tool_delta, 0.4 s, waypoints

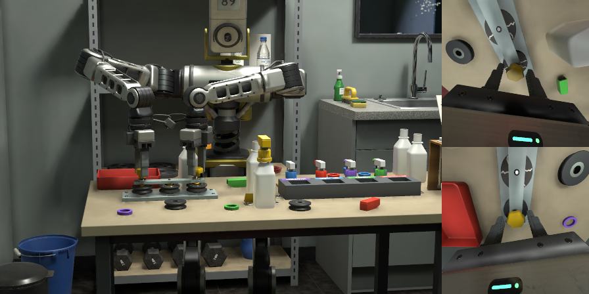R -225 384 1977, 0 100 0, 38 0 -93, 48. L -70 385 1997, 0 100 0, 44 0 90, 47. Base. Camera 464, 0 16 99, 100 0 0

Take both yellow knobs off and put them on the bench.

R500500500500500500452 L500500500500500499460 B500500500
